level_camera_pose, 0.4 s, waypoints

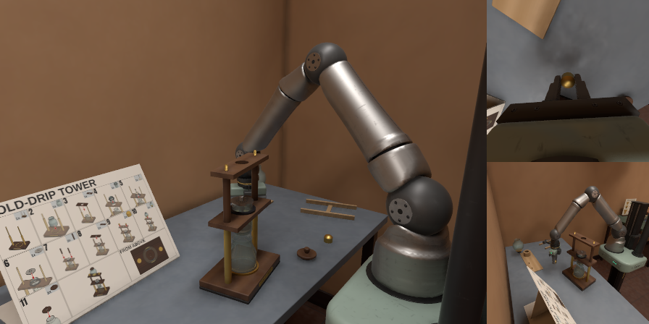R 13 483 1041, 0 100 0, 100 0 8, 27. Base. Camera 550, 0 27 96, 100 0 0
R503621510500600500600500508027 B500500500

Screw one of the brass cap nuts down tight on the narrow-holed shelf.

R503585505500600500600500500015
